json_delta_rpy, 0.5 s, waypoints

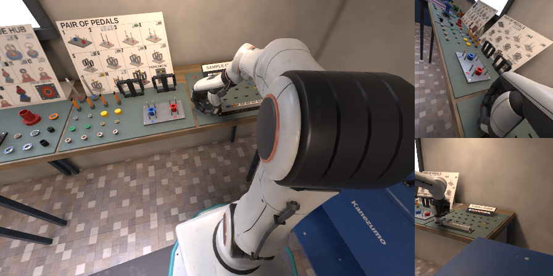R 530 -71 -1, 0 6 -100, 84 54 3, 0, tips 24 55 155, 26 79 157, 9 61 105, -14 58 94, -31 55 84. Base. Camera 12 110 510, 59 -21 -78, -36 -93 -1

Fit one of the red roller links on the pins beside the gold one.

{"arm": {"position": {"x": -0.1, "y": 0.0, "z": 0.4}, "thumb": {"thumb_x": 0.0, "thumb_y": 2.2, "thumb_z": -1.4}, "index": {"index_x": 0.9, "index_y": -4.0, "index_z": -1.7}, "middle": {"middle_x": 0.0, "middle_y": 0.0, "middle_z": -5.0}, "ring": {"ring_x": 0.0, "ring_y": 0.0, "ring_z": -4.2}, "little": {"little_x": 1.0, "little_y": 1.0, "little_z": -4.0}}, "base": {"forward": 0.0, "left": -0.1, "turn_left": 0.0}}
